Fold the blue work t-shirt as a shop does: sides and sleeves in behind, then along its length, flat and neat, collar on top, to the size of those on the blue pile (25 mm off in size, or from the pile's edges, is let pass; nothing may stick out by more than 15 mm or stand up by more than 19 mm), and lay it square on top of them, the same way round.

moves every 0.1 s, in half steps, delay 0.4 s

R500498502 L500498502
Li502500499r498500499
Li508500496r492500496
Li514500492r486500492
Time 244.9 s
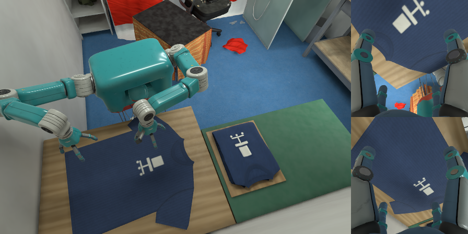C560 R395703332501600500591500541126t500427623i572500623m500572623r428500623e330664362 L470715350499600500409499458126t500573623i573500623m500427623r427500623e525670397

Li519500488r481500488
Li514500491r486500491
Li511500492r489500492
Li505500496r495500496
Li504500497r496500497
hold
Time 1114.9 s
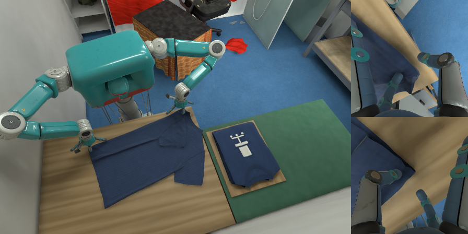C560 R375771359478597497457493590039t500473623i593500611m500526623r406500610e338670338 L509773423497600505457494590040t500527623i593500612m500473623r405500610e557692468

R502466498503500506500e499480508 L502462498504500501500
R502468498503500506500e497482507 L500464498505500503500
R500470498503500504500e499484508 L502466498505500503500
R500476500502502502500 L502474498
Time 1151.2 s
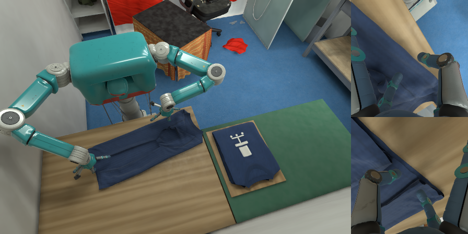C560 R387769330495599509457490589040t500473623i596500609m500527623r405500610e332676346 L486767407491598519457479588039t500526623i596500609m500473623r406500611e554697428

L501496496
L504496489
L508494485
L511494478502500500500
R498496502 L514494474
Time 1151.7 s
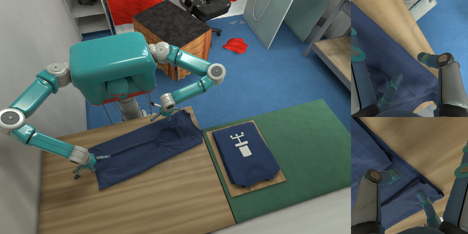C560 R387769330495599509457490589040t500473623i596500609m500527623r405500610e332676346 L486766407491598519457479588039t500526623i596500609m500473623r406500611e554697428

L516496471
L518496471502500502500
L516496471
L516496469
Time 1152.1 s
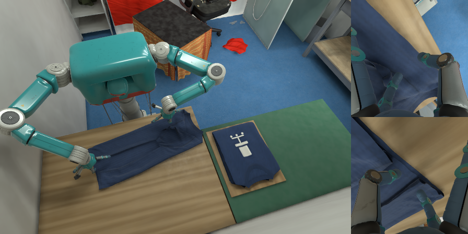C560 R387769330495599509457490589040t500473623i596500609m500527623r405500610e332676346 L488766402491598520457478588039t500526623i596500609m500473623r406500611e553696427

L516498469
L516500469502500500500
L518502469502500502500
L517506467502500502500
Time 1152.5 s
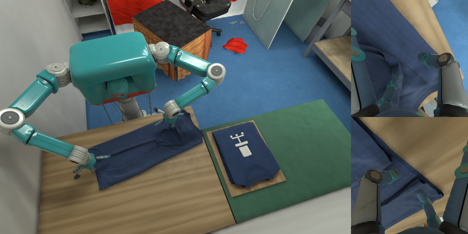C560 R387769330495599509457490589040t500473623i596500609m500527623r405500610e332676346 L492765395490597521457476587039t500526623i596500609m500473623r406500611e553695426

L516514471502500502500
L515518476502500502500
L510520484502500500500
L503520493
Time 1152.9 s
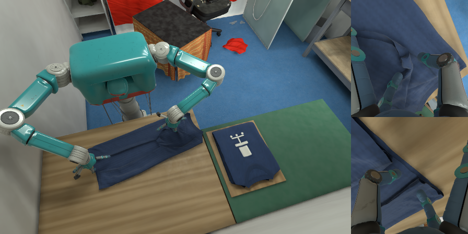C560 R387769330495599509457490589040t500473623i596500609m500527623r405500610e332676346 L496766388489597523457475587039t500526623i596500609m500473623r406500611e552696425

L500520500500500500500
L500518502
L500514502
L500508500
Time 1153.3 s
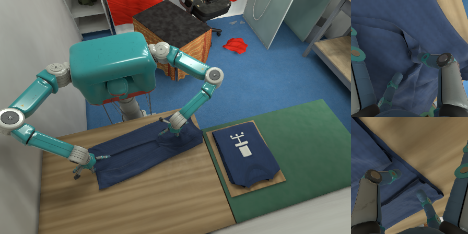C560 R387769330495599509457490589040t500473623i596500609m500527623r405500610e332676346 L498771384488596525458473586039t500526623i596500609m500473623r406500611e551698423

L498502502
L497498507
L496496513e502492502
L496496515
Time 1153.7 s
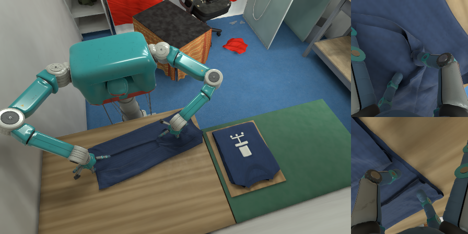C560 R387769330495599509457490589040t500473623i596500609m500527623r405500610e332676346 L498775384488596525458472586039t500526623i596500609m500473623r406500611e550701422

L493496519
L490498526
L490498530
L490498530
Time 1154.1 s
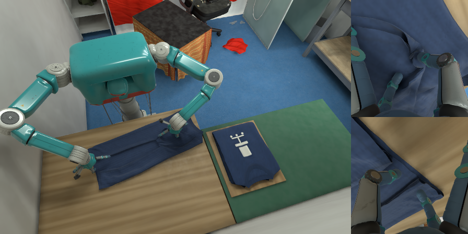C560 R387769330495599509457489589040t500473623i596500609m500527623r405500610e332676346 L498775385488596525458473586039t500526623i596500609m500473623r406500611e550701423

L488496530
L488496530
L489498532
L489498532
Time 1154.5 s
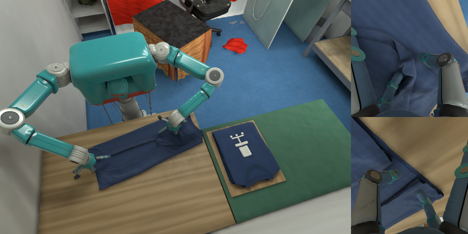C560 R387769330495599509457490589040t500473623i596500609m500527623r405500610e332676346 L496775390488596525458473586039t500526623i596500609m500473623r406500611e551700424

L489498532
L488496530
L490496530
L490496530
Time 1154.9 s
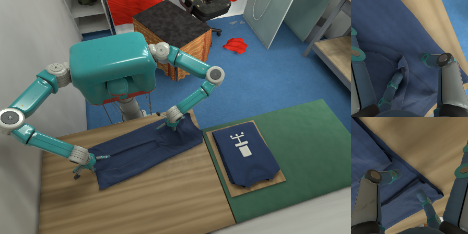C560 R387769330495599509457490589040t500473623i596500609m500527623r405500610e332676346 L493775397488596524458473586039t500526623i596500609m500473623r406500611e553700427

L490488526
L493480519
L494476515
L496474515
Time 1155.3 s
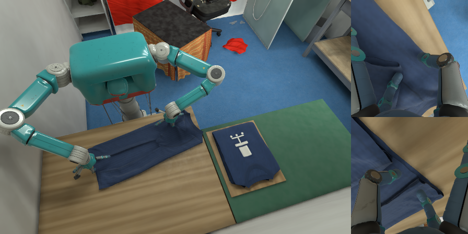C560 R387769330495599509457490589040t500473623i596500609m500527623r405500610e332676346 L491775403488596524458473586039t500526623i596500609m500473623r406500611e554701429

L498478512
L497484509
L497488507
L499490504
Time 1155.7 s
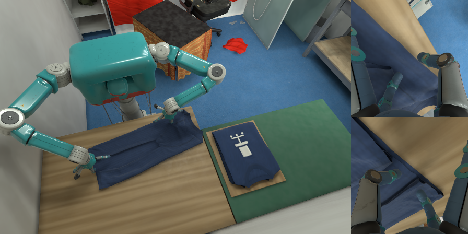C560 R387769330495599509457490589040t500473623i596500609m500527623r405500610e332676346 L490771407488596524458473586039t500526623i596500609m500473623r406500611e555699430

hold
hold
hold
L502494498
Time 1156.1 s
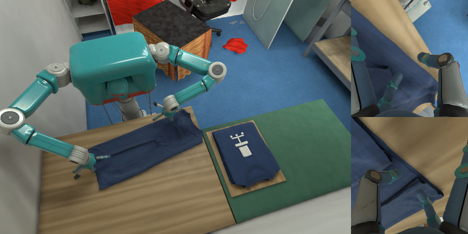C560 R387769330495599509457490589040t500473623i596500609m500527623r405500610e332676346 L489768409488596524458473586039t500526623i596500609m500473623r406500611e555697431

R501496504 L503490495500498500500
R501494506498500502500 L507482493500494498500
R499494508 L512472488497492494500
R500492512498500502500 L519462481495490495500
R498490514496500503500 L520456475497488492500
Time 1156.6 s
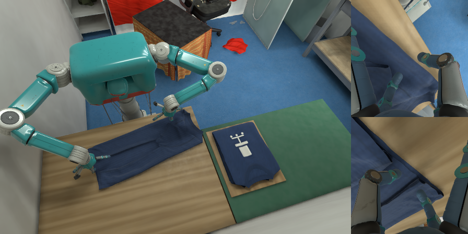C560 R387769330495599509457489589040t500473623i596500609m500527623r405500610e332676346 L489767408488596524457473586039t500526623i596500609m500473623r406500611e555697431

R498490516496500503500 L523456466495486491500e500466500
R499490518496500503500 L527458462495484491500e500468498
R501488520494498503500 L526470458495482493500e495478497
R501486520494498503500 L525484452495482493500
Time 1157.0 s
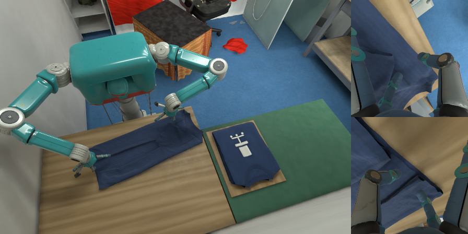C560 R387768332494599508457490590040t500473623i596500609m500527623r405500610e333675346 L493761405490597522451476584039t500526623i596500609m500473623r406500611e556693433

R501486520496500503500 L525492450495482493500
R499488520497500505500e512480502 L522496446495480495500
R499488520495500505500e512480502 L520498444493480497500
R501488520494500503500e504490501 L520500444493480497500
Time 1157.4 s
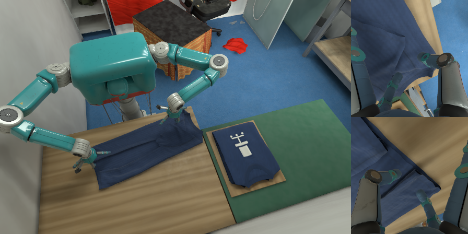C560 R387766337491600504456493590040t500473623i596500609m500527623r405500610e333672347 L499753394494598517438483576039t500526623i596500609m500473623r406500611e556686432

R501488520496500503500e504492501 L519500440493480497500
R499488520497500505500 L517500439495480495500
R501488520495500505500 L517500437495480495500
R501488520494500503500 L514500433493480497500
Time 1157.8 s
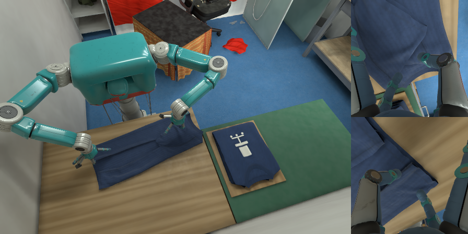C560 R387764340489599501456494590040t500473623i596500609m500527623r405500610e334669348 L504753383495599512428488568039t500526623i596500609m500473623r406500611e554686430

R499488520496498503500 L512502431493480497500
R499488520497498505500 L512502429493480495500
R501488518495500505500 L509504428493480495500
R501488518 L507504428493480497500
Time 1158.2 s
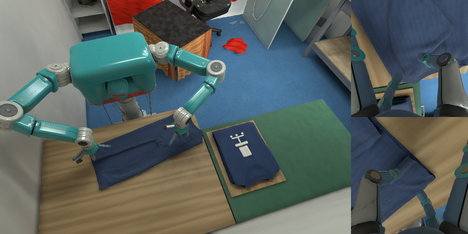C560 R387762345486599497457497590040t500473623i596500609m500527623r405500610e336666348 L508754367496600508417492555039t500526623i596500609m500473623r406500611e551688422

R499488518496500503500 L506504434495482497500
R498490514496500503500 L505504441495486497500
R500492512 L503504451495488497500
R501492510498500502500 L503502463495490497500
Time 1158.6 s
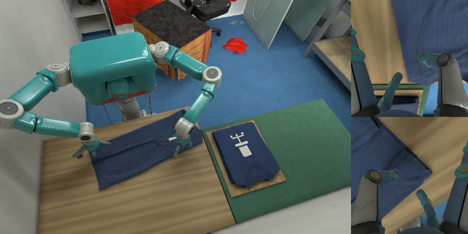C560 R387760348483598494456498590040t500473623i596500609m500527623r405500610e337664348 L510755353498600504410496543039t500526623i596500609m500473623r406500611e546690415

R501494508 L502500475498494498500
R501496506 L500500486
hold
L500496500
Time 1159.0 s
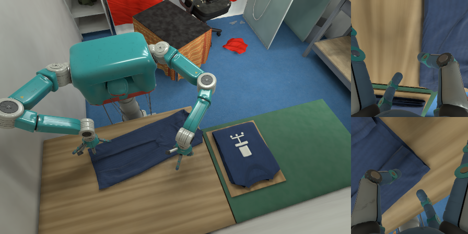C560 R387758351482598492456499590040t500473623i596500609m500527623r405500610e338663349 L511757341499600501406499533039t500526623i596500609m500473623r406500611e539692407

hold
hold
hold
L498498500 B500500499
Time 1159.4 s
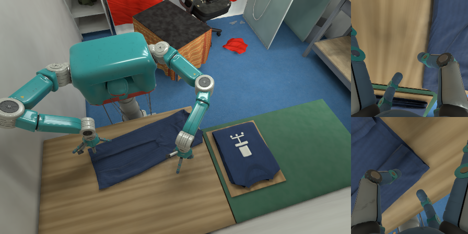C560 R387758352481598492456499590040t500473623i596500609m500527623r405500610e339662349 L512757338500600501405499531039t500526623i596500609m500473623r406500611e536693405

B500500498
R502498502498498500500 L496498499 B500500496
L493496497 B500500494
R502496502 L491496497 B500500492
R502496502 L491496497498502500500 B500500490
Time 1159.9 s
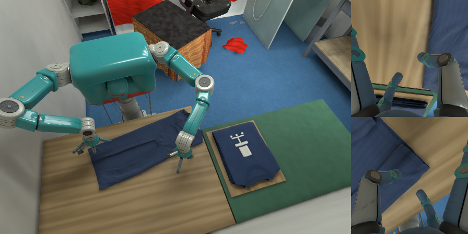C560 R387758352481598492456499590040t500473623i596500609m500527623r405500610e339662349 L512757338500600501405499531039t500526623i596500609m500473623r406500611e536693405

R506496499500498500500 L491496497 B500499489
R510498499 L493498497 B500499489
R512498498500496500500 L496498499 B500498488
R512498496500494500500 L496496501500502500500 B500498487
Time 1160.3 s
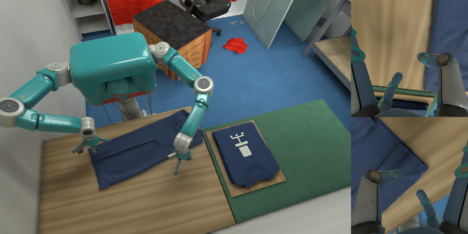C560 R387758352481598491457500590040t500473623i596500609m500527623r405500610e339662349 L509757335500600501406499533039t500526623i596500609m500473623r406500611e535693402

R514496496 L494496499 B500497486
R516498496500496500500 L494496499 B500497485
R516498496500494500500 L494496499 B500496484
R516498496500494500500 L492498499 B500495483
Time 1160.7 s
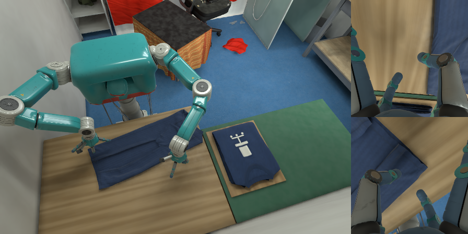C560 R386758352481598491457500590040t500473623i596500609m500527623r405500610e338663352 L504757331499600500407499537039t500526623i596500609m500473623r406500611e533693398

R518496495500494500500 L492498499500502500500 B500495482
R519496495500492500500 L492496499 B500494482
R521498493500492498500 L494496499 B500493481
R521498493500492498500 L494496499 B500492480
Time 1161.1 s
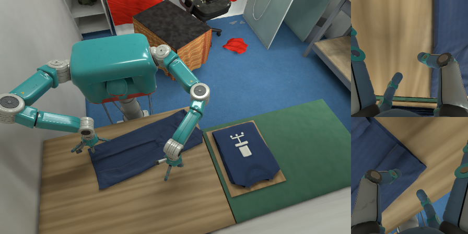C560 R385758352480598492459499591040t500473623i596500609m500527623r405500610e336663355 L497757326499600500409499542039t500526623i596500609m500473623r406500611e529693390

R523498492498494500500 L491498497 B500491478
R523496494498492500500 L492498499 B500490477
R523496494500492500500 L492498499500502498500 B500489477
R525496492500492500500e528498496 L492496501 B500488477
